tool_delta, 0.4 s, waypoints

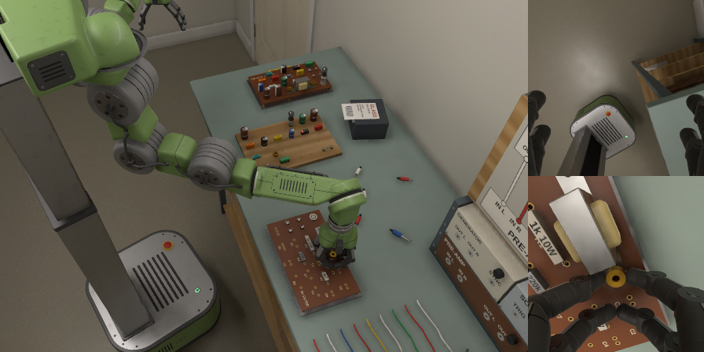R 174 1079 599, -1 100 -8, 100 0 -7, 16, tips 18 -16 145, 18 16 146, -18 7 143, -18 -8 144. L -367 934 1464, 0 100 0, 100 0 -2, 126, tips 18 74 147, 18 -74 147, -18 -74 147, -18 74 147. Base. Camera 1124, -1 77 63, 100 1 0

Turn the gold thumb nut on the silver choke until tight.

R507514499492500398499t501500501i500499501m500505503r500495503 L500500500 B500500500
